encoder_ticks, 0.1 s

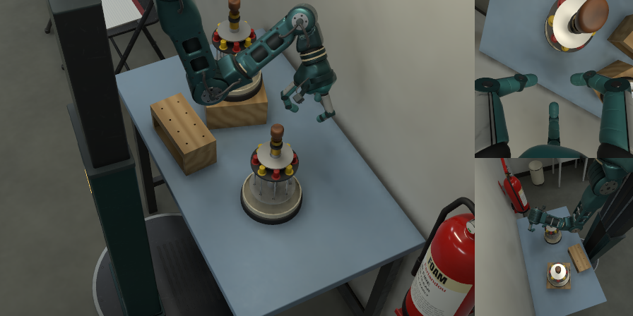R joints 6 6 125 -42 -111 -128, 385 -101 298, 1 -1 -100, -17 99 -1, 60, tips 0 -38 144, 33 19 145, -33 19 145. Torso joints 836. Base. Camera -190 -1060 1503, 23 57 -79, 93 -36 1
2114,2117,3465,1570,786,592,60,0,-38,144,33,19,145,-33,19,145,836,0,0,2048

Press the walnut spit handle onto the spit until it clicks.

2114,2124,3457,1574,780,592,60,0,-38,144,34,19,145,-34,19,144,836,0,0,2048
